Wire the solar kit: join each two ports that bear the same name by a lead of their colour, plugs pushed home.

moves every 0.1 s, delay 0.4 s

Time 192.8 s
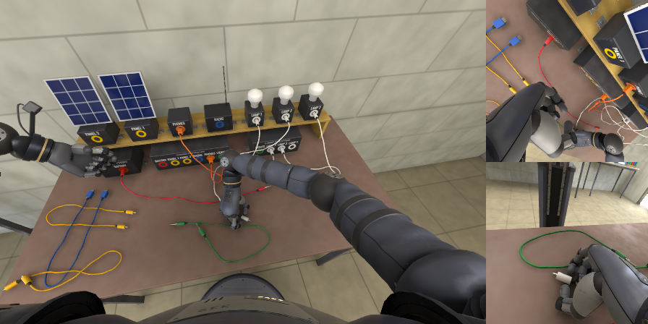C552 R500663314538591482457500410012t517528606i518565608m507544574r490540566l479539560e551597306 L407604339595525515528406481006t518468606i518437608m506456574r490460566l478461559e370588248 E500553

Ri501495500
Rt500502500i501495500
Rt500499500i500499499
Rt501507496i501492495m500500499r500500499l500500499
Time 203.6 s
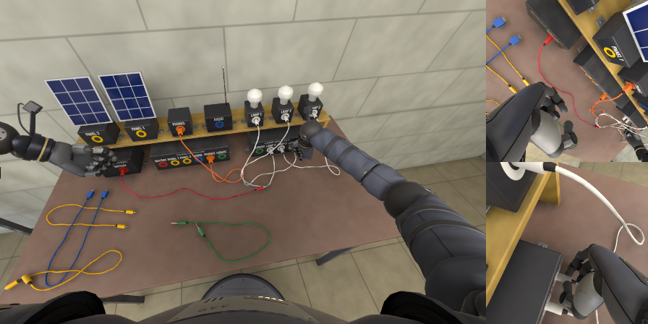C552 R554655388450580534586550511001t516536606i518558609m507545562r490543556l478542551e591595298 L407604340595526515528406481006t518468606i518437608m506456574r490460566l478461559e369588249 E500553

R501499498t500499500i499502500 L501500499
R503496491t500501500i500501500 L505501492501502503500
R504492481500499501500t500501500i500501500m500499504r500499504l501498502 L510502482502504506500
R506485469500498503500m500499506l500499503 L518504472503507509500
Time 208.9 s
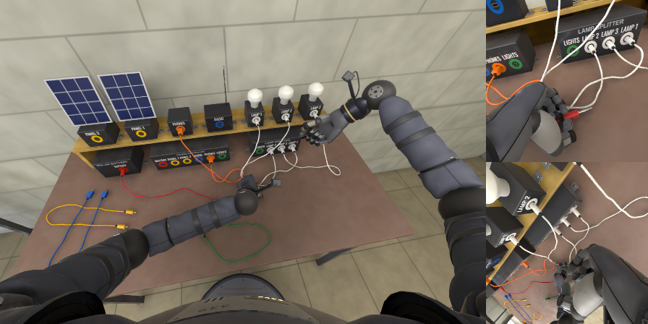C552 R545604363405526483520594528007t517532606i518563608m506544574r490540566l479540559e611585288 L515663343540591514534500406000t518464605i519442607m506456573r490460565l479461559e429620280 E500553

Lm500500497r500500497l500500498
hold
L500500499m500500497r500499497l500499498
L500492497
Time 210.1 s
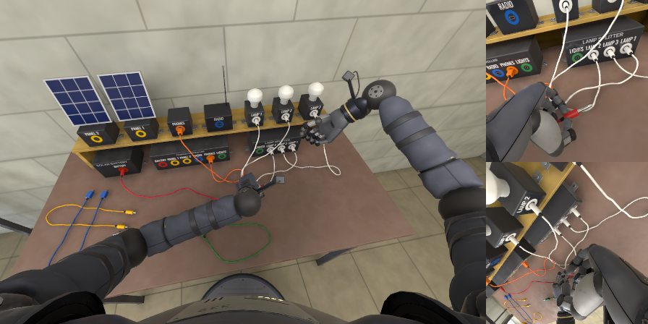C552 R545604363405525483520594528007t517532606i518563608m506544574r490540566l479540559e611585288 L514649336540591516542497409000t518464606i518442608m506455563r490459556l478459551e430621279 E500553

L451499489496485498500t503479486i504521485e472501479
L451501490497486498500e469499479
L451501491498486498500e469497478
L451500491498485498500e469495477
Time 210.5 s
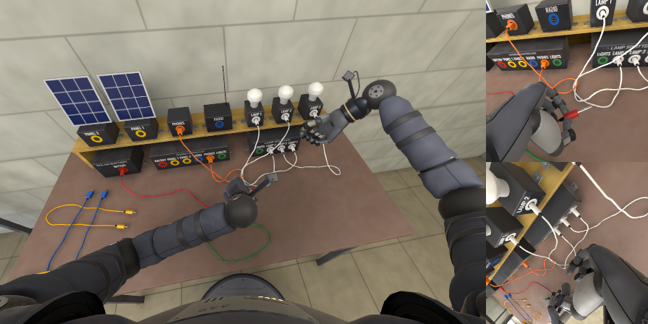C552 R545604363405525483520594528007t517532606i518563608m506544574r490540566l479540559e611585288 L500640326538590521561492421000t518464606i518442608m506455562r490457555l478458550e423623272 E500553

L452500491498485497500t503481488i504519487e470493477
L452500491498486497500t502485491i503515490e469491476
L451500490498486498500t501489494i502511493m500499499r500499499e469488475
L451500490498486498500t501488493i503512493r500499500e470485474
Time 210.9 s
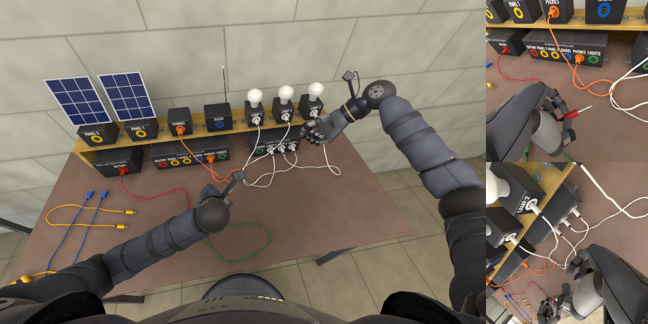C552 R545604363405525483520594528007t517532606i518563608m506544574r490540566l479540559e611585288 L479640322537590525576486437000t518464606i519443608m506455562r490457555l478458550e410621262 E500553

L452501491498486497500t501489494e470483474
L452501493498485497500t501490495i500510494m500500501e470482475
L453503497499484497500t502489494m500501501e474481478
L458508510499484496500t503489494r500501500
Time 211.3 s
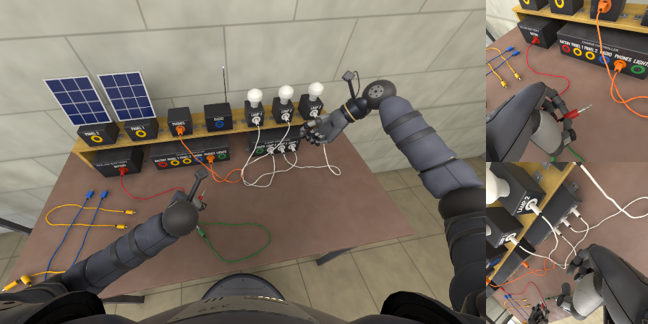C552 R545604363405525483520594528007t517532606i518563608m506544574r490540566l479540559e611585288 L458640318535589530587481455001t518464606i519443608m506454562r490456555l478458550e396616251 E500553

L464514523499483496500
L473518533499483496500
L482520539500485497500t503488493i500511493
L485520542500486497500t503486492i500513492e518513525
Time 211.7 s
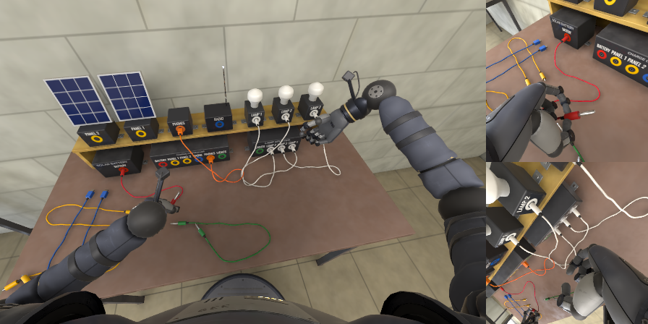C552 R545604363405525483520594528007t517532606i518563608m506544574r490540566l479540559e611585288 L437641317532588535594476476000t517464607i522443608m506455562r490456555l478458550e385609243 E500553

L486519542500486497500t503484490i500515490e518511527
L487517539500487497500t503482489i500517489e519509526
L489513535501490498500t504480487i503518487e517506524
L493507528501494499500t504478486i504520486e512503520
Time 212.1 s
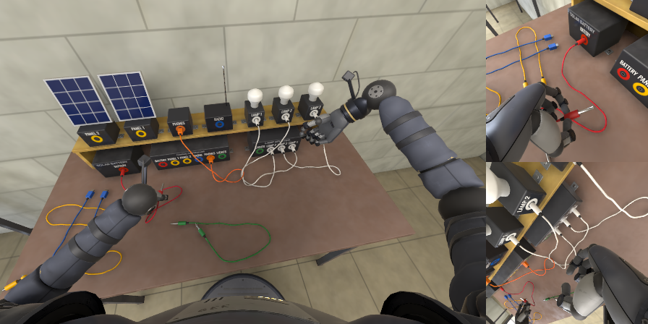C552 R545604363405526483520594528007t517532606i518563608m506544574r490540566l479540559e611585288 L427648330529587541595470496000t518464606i521443608m506455562r490457555l478458550e389612246 E500553

L496502520500497500500
L498500510t503480487i504518487
Lt502484491i503515491r499499500
L500500500501500500500t501489494i502511494m500499499r499499499
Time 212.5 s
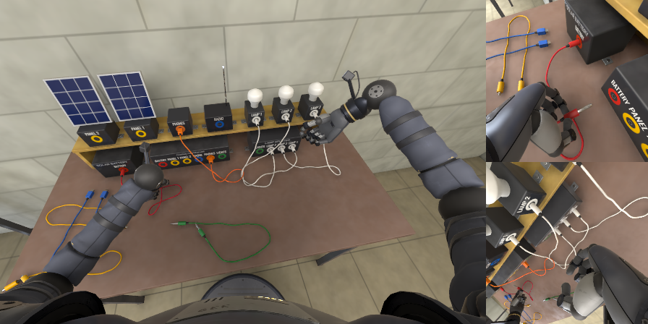C552 R545604363405526483520594528007t517532606i518563608m506544574r490540566l479540559e611585288 L421656348524585546593466515000t519464606i518443608m506455562r490457555l478458550e398616260 E500553

Lt501490495i502510495
hold
Li502510494m500501501r500500501
hold
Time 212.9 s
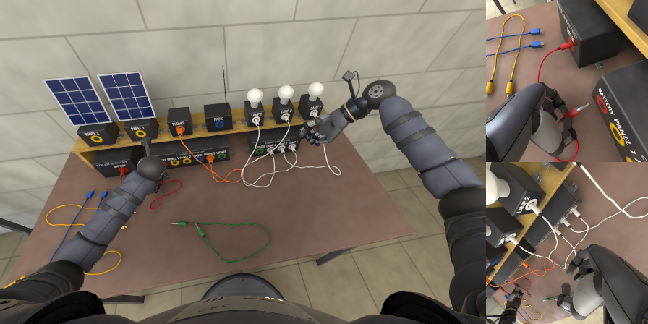C552 R545604363405526483520594528007t517532606i518563608m506544574r490540566l479540559e611585288 L420656352523585547593466516000t519464606i519443608m506455562r490457555l478458550e399616262 E500553

hold
hold
L500498501496503499500
L499497503493507498500
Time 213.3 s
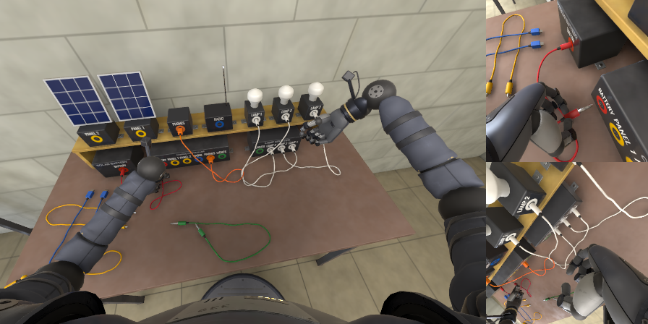C552 R545604363405526483520594528007t517532606i518563608m506544574r490540566l479540559e611585288 L420656353523585547593466516000t519464607i519443609m506455562r490456555l478458550e399616262 E500553

L499496505492508498500
L499497504491508499500
L499497503493506499500
L499498503496503499500
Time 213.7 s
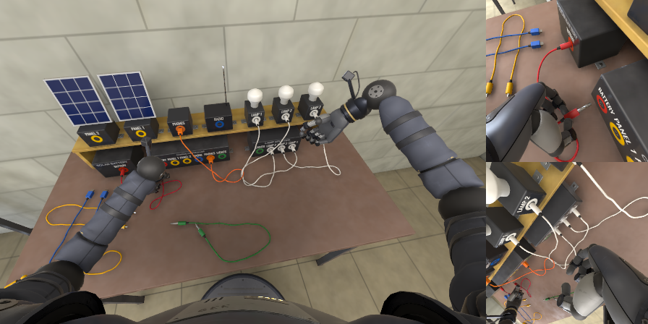C552 R545604363405526483520594528007t517532606i518563608m506544574r490540566l479540559e611585288 L420655353526586543593465514000t519464607i518443608m506455562r490456556l478458550e399615264 E500553

hold
L500500501500501500500
hold
hold
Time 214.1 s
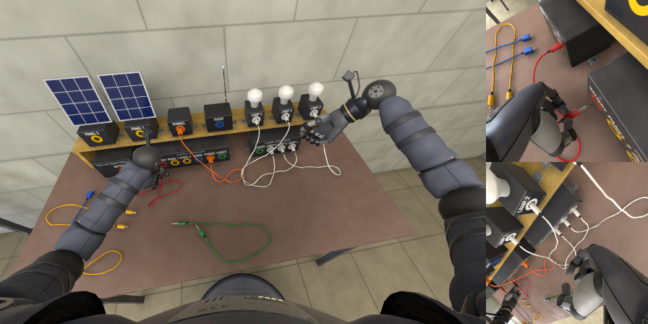C552 R545604363405526483520594528007t517532606i518563608m506544574r490540566l479540559e611585288 L420655354531590531593465509000t519464607i518443608m506455562r490456556l478458550e398613268 E500553

hold
hold
L500500500500499500500
hold
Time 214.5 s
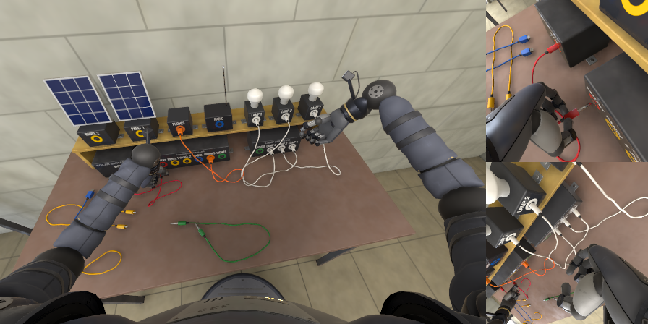C552 R545604363405526483520594528007t517532606i518563608m506544574r490540566l479540559e611585288 L420655354532590530593465508000t519464607i518443608m506455562r490456556l478458550e398613268 E500553

L499499503
L499499506
L499500508
L499501507
L499500504
hold
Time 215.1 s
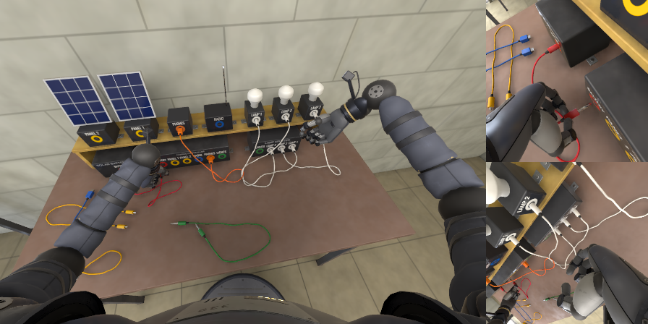C552 R545604363405526483520594528007t517532606i518563608m506544574r490540566l479540559e611585288 L420654355531590530593465509000t519464607i518443608m506455562r490456556l478458550e399613269 E500553

hold
L499500502
L499500505
L499500507
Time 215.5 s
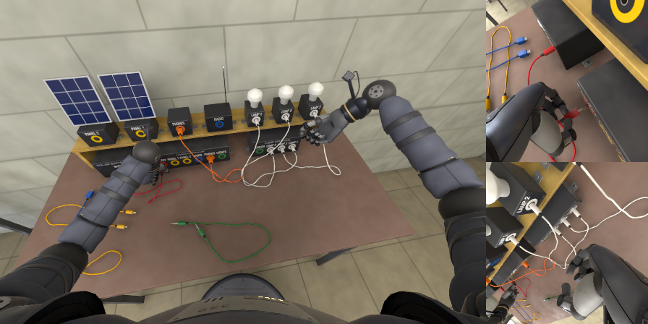C552 R545604363405526483520594528007t517532606i518563608m506544574r490540566l479540559e611585288 L420655357531590530593465509000t519464607i518443608m506455562r490456556l478458550e399613270 E500553

L499499509
L499499510t501490494
L500499509
L500499510t502488493i503512493
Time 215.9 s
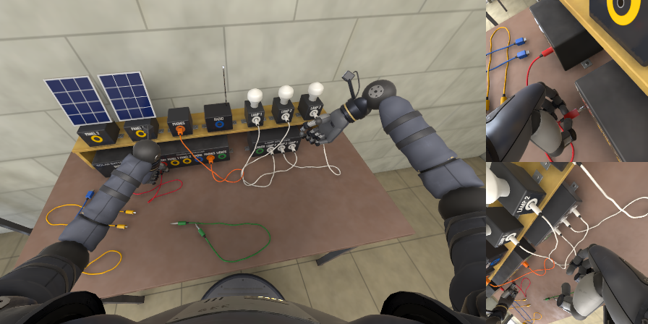C552 R545604363405526483520594528007t517532606i518563608m506544574r490540566l479540559e611585288 L419655359531590530593465509000t519464607i518443608m506455562r490456556l478458550e400613272 E500553

L500499511t502485491i503514491
L501498511500501500500t502484490i501517488
L502497510t502482489i499520485
L501498509t504481488i503521485
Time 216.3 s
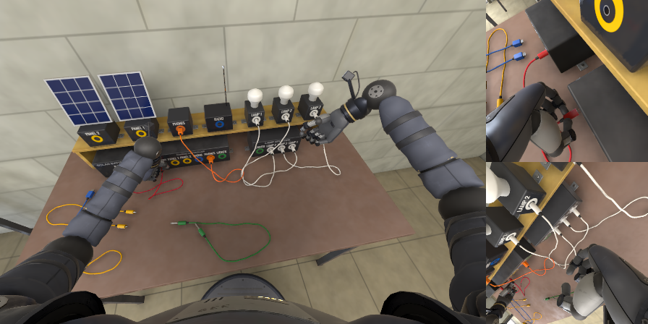C552 R545604363405526483520594528007t517532606i518563608m506544574r490540566l479540559e611585289 L419655362531590530593465509000t519464606i521442609m506455562r490456556l478458550e402612275 E500553

L501497510t506480487i505521484
L501497510i505521485
Lt505480487
L502497510e499496506
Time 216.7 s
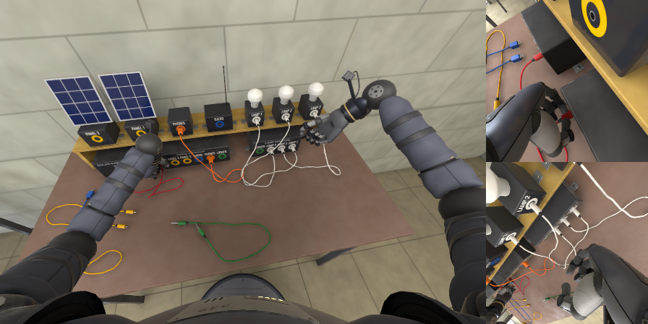C552 R545604363405526483520594528007t517532606i518563608m506544574r490540566l479540559e611585289 L419655365531590529593465509000t515463605i518442609m506455562r490456556l478458550e403612277 E500553

hold
R501501502
L502497508
L501498503500501500500
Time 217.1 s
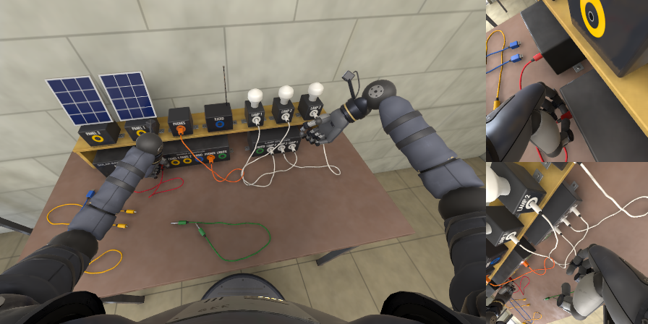C552 R545604363405526483520594528007t517532606i518563608m506544574r490540566l479540559e611585289 L419655365531591529593465509000t514463605i518441609m506455562r490456556l478458550e403611278 E500553

R500502503 L500499498
L500500497500500501500
L501499499
L502499505
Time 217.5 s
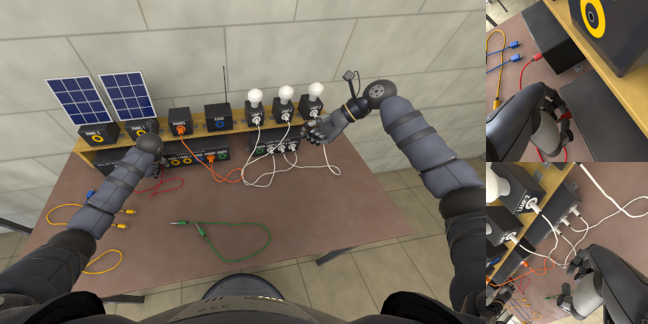C552 R545604363405526483520594528007t517532606i518563608m506544574r490540566l479540559e611585289 L419654365531590529593465510000t515463605i518441609m506455562r490456556l478458550e402611278 E500553

L502498511t503484490i503517489
L501499507500501500500t501494497i501506497
L500499501t501501500i499500500
L500500500t501502500i499498500
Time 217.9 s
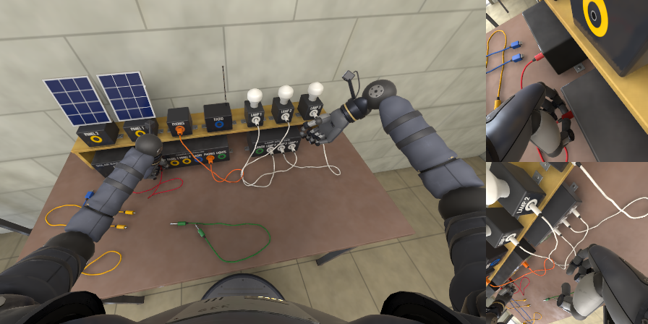C552 R545604363405526483520594528007t517532606i518563608m506544574r490540566l479540559e611585288 L419655364530591529593466510000t515463605i518442608m506455562r490456556l478458550e402611277 E500553

Lt501504501i500497499
Lt501504501i500497500
Lt501503500i500498500
R499500499 L500498499t500500499
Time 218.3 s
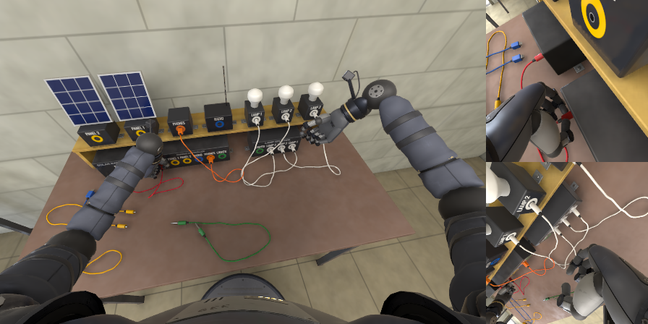C552 R545604363405526483520594528007t517532606i518563608m506544574r490540566l479540559e611585288 L419654364530591529593466510002t515465606i518440609m506455562r490456556l478458550e402611277 E500553

R492503496502498498500 L498490498500501499500t501500500m500501505r500500503l500501501
R484507491504496495500 L496480495501502497500i500500499m500502507r500502506l501502505
R474511485506493492500 L495472490502504492500m500502507r501504505l501503505
R466514480508491490500t500497500i499503499 L496469485503507487500t501501500m500500506r500502505l501501505
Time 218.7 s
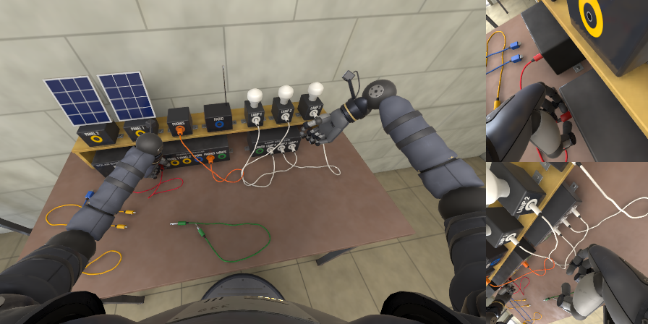C552 R545604363405525483520594528007t517532606i518563608m506544574r490540566l479540559e611585288 L419654364530591529593466509007t516468606i518437609m506455562r490456556l478458550e402611277 E500553

R462516478509490490500e494503504 L499472483504509484500m500499505r500500502l500500503e478494478
R461516478509490490500i500502500 L501477483504509484500r500500502l500500503
R460516478510490490500 L502481484503510483500r500500502
R460517478511490490500 L503482485502510483500r500500502
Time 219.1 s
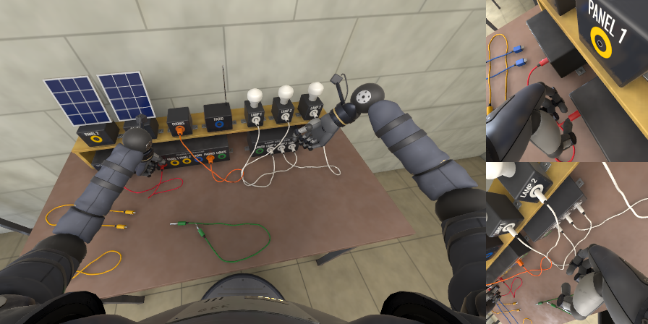C552 R535609357410537477527589538008t517531606i518563608m506544574r490540566l479540559e609587288 L418643360542586529589455503006t517468606i518437608m506457571r490460562l479461556e396610272 E500553

R460518478511489490500 L502482484502509483500r500500502l501500501
R461517478512489491500 L502483484501509483500
R461517477512490492500 L502483484500510483500
R461517477512490492500 L503483484500510483500
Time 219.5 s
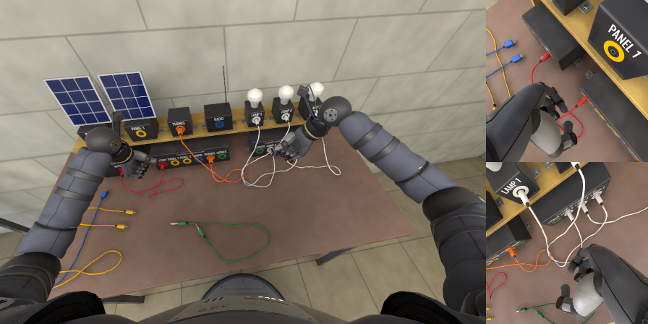C552 R520616348419552471532579552011t517529606i518566608m506544574r490540566l479540559e606588290 L419635354563573526577437490007t517469606i518437608m506456574r490459565l478461558e390608265 E500553

R461517478512490493500 L503483484499510483500
R460517478513490493500 L503483484498509483500
R460518477513490494500 L502483486498509484500
R460517477513489494500e470510507 L502485487498508486500e494495497
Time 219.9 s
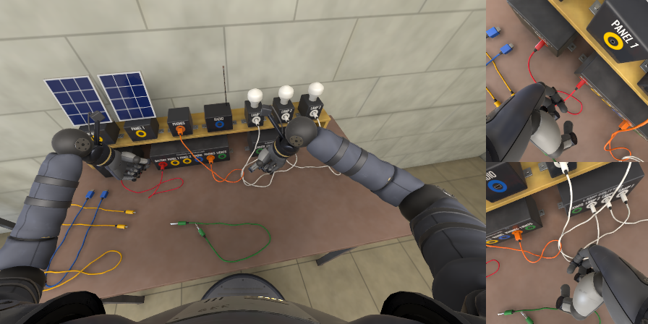C552 R502626338434569470532562572011t517529606i518566608m506544574r490540566l479540559e595594295 L421625346584552515554419479007t517469606i518437608m506456574r490459566l479461559e387608257 E500553

R461517477514490495500e468509506 L502489490498506490500e491492496
R461517477514490496500e467510504 L501493493499504493500e492493497
R461518477514490496500e466512501 Le496497499
R461517478514490496500e465511499 L500499499
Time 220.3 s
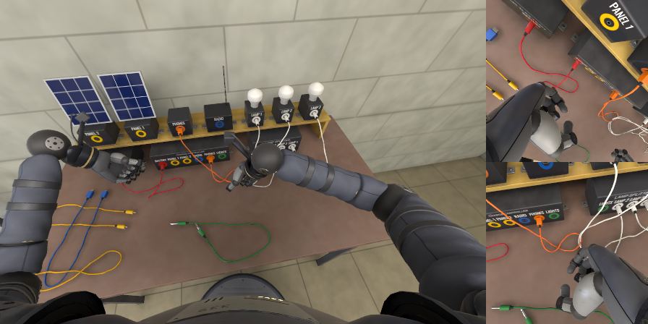C552 R485634328446580475524544587011t517529606i518566608m506544574r490540566l479540559e582599299 L423618339595531502531408476007t517469606i518437608m506456574r490459566l479461559e385607255 E500553

R461517478514490497500e465510497
R461518478514490498500e466509496
R465519479513490499500e470509494
R472519483511492500500e476509493
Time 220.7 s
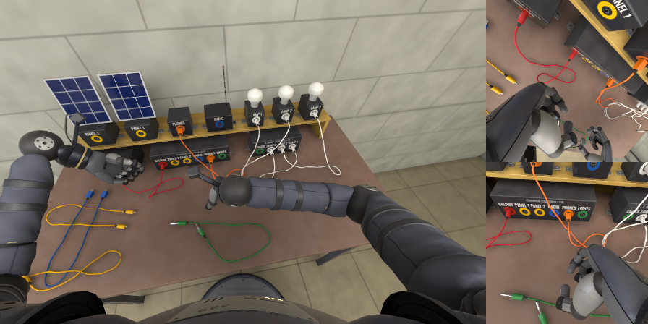C552 R470640320453587484514525596011t517529606i518566608m506544574r490540566l479540559e572602300 L423615337597525499524406476007t517469606i518437608m506456574r490459566l479461559e383605254 E500553

R484519490508495500500e487507493
R494517496504497500500e495505495
R500510500
R501503500
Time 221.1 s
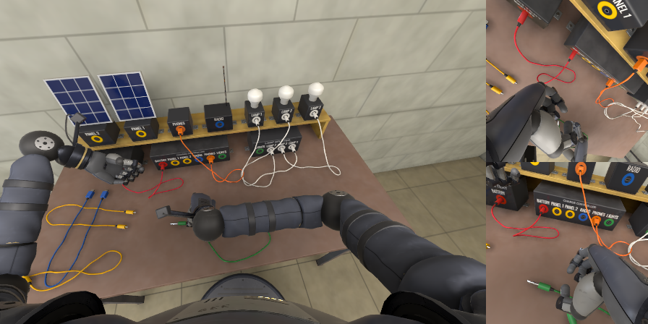C552 R453650311458591496498504600011t517529606i518566608m506544574r490540566l479540559e555607298 L423616337597526499524406476007t517469606i518437608m506456574r490459566l479461559e384605254 E500553

hold
R500500500
R500501500
R497505500500501500500
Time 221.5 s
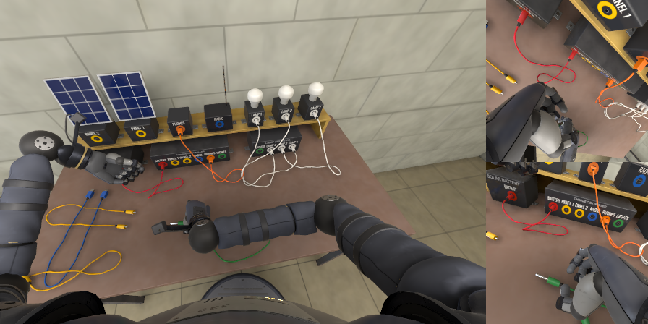C552 R451654310458591498496500600011t517529606i518566608m506544574r490540566l479540559e553609296 L423615337597526499524406476007t517469606i518437608m506456574r490459566l479461559e383605254 E500553

R494510500
R491514500
R491516500501501500500
R494513500
R497509500
R499506500
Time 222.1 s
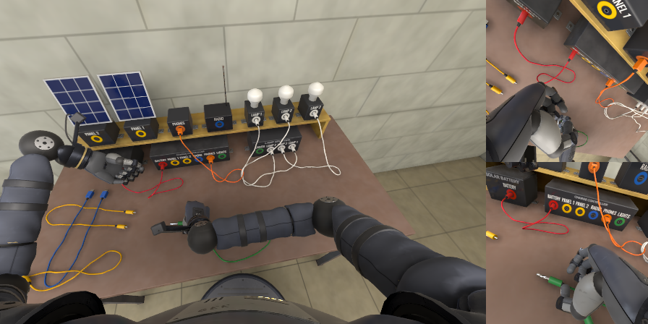C552 R450657310458591498497500600011t517529606i518566608m506544574r490540566l479540559e551610294 L423615337597526499525406476007t517469606i518437608m506456574r490459566l479461559e383605254 E500553

R499504500
R499502500
hold
Rt500504501i500496500
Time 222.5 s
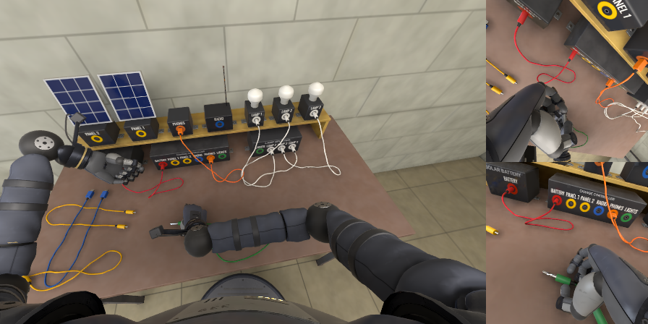C552 R447662310458591499497499600011t517529606i518566608m506544574r490540566l479540559e549612292 L423615337597526499524406476007t517469606i518437608m506456574r490459566l479461559e383605254 E500553

Ri500495500
Ri500495500
Rt500502500i501495500
Rt500502500i501495500
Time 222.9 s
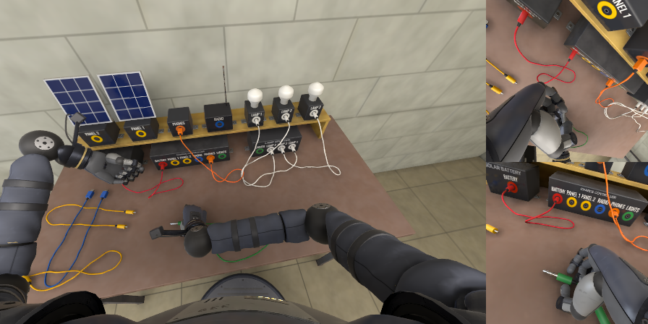C552 R447663310458591499497499600010t517530606i518565608m506544574r490540566l479540559e548612292 L423615337597526499524406476007t517469606i518437608m506456574r490459566l479461559e383605254 E500553

Rt500502500i501495500
Rt500501499i500497498
Rt501510494i502490493m500500498r500500498l500500498
Rt502518489i503484488m500500497r500500497
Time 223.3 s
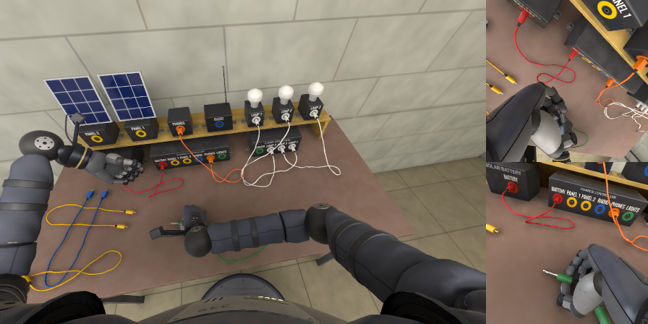C552 R447663310458591499497499600003t518533606i519559608m506544574r490540566l479540559e548612292 L423615337597526499524406476007t517469606i518437608m506456574r490459566l479461559e383605254 E500553

Rt501513493i502488493m500500497r500500497l500500497
Rt501507497i501492496m500500497r500500497
Rm500500497r500500497l501501498
Rm500500497r500500497l501501498
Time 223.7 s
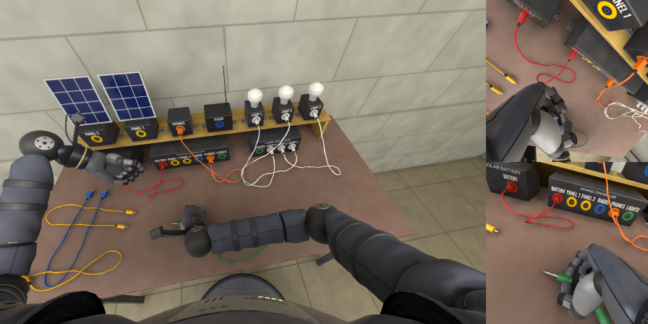C552 R447663310458591499497499600001t518535605i519557607m506544572r490540564l479540558e548612292 L423615337597526499524406476007t517469606i518437608m506456574r490459566l479461559e383605254 E500553

Rm500500497r500500497l500501498
hold
R500498500m500500497r500501497l500500498
R500491500499501500500e500495505
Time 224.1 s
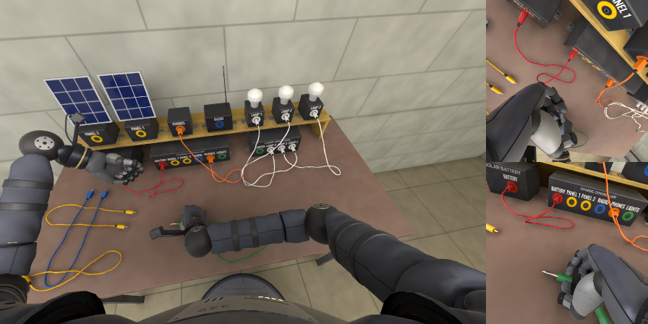C552 R447663310458591499497499600001t518535606i520557607m506544568r490540561l479540555e548612292 L423615337597526499524406476007t517469606i518437608m506456574r490459566l479461559e383605254 E500553

R501480500499502500500m500501497l500501498e499493507
R501467501498506500500e497500500
R502459503496511500500r499501499e493505494
R504455504494515501500t501508495e488498500
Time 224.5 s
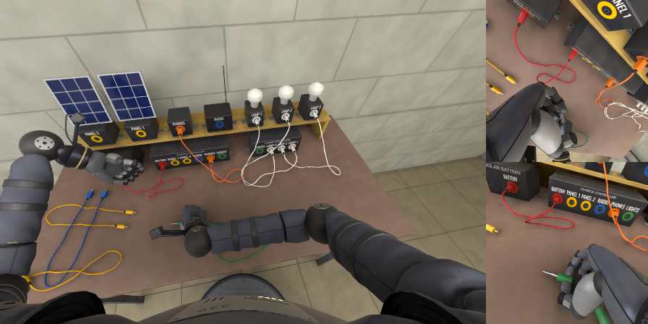C552 R447662310458591499498500600001t518535606i520557607m506544565r490541557l479541552e548611293 L423615337597526499524406476007t517469606i518437608m506456574r490459566l479461559e383605254 E500553

R505455505494517501500t501511494i501489494r500502499e484490507
R507458508494518501500t502513493i502487493e485484514
R509464512493518501500t502515492i503486491e488479519
R514473518493518502500t502517490i504484489e497476522
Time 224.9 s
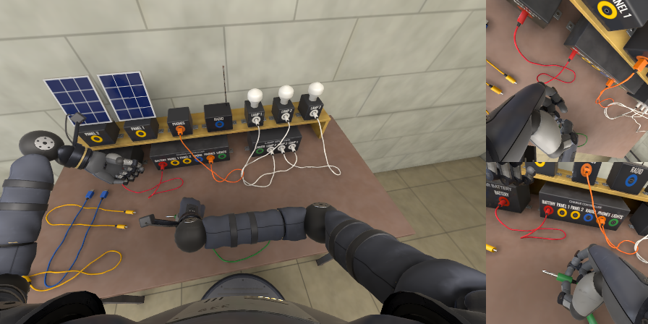C552 R448645311457590500513506599001t518535605i520557607m506545563r490541556l478542551e546611293 L423615337597526499524406476007t517469606i518437608m506456574r490459566l479461559e383605254 E500553

R518481523494518502500t502518489i504483488e505476522
R524490530494518502500t502515492i503486491m500501499r499501499l500500499e514475522
R527496534494517503500t501510494i502490494m500501498e519485515
R528499536495517504500t501507496i502493496e520497505
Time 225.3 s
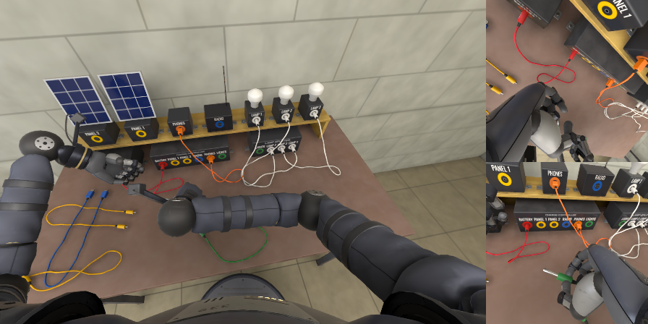C552 R452630317455589503538516591001t518535605i519557607m506545563r490543556l478542551e542603300 L423616337597525499524406476007t517469606i518437608m506456574r490459566l479461559e384605254 E500553

R528501535495518504500m501500500e518503500
R528501535495518504500e516502499
R527502534495518504500e515502499
R524508531496518505500e512504497
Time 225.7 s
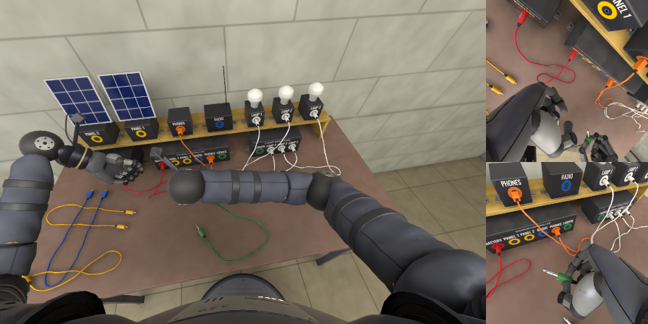C552 R463627331453588508559525577001t518535605i519557607m506546561r490544555l478542550e549596306 L423616337597526499524406476007t517469606i518437608m506456574r490459566l479461559e383605254 E500553

R520515526497518505500
R515525521497518505500
R510533516497517505500
R505539512498517506500t500508496i500491495m499500501r500500501
